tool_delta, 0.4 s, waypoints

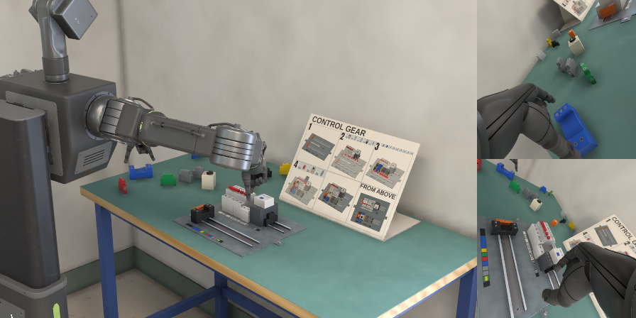R 28 823 1902, -1 100 0, 19 0 98, 21, tips 12 16 104, 12 62 105, 5 37 62, -9 34 56, -18 33 50. L -352 907 2401, 0 100 0, -97 0 -25, 59, tips 13 10 103, 13 -87 105, 5 -36 62, -9 -34 56, -18 -33 50. Base. Camera 973, 0 35 94, 100 1 0

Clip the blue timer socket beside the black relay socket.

R500500500500500500501t500500500i500500500m500500500r500500500l500500500 L498500532500499501501t500499500i500499500m500500500r500500500l500500500 B500500500
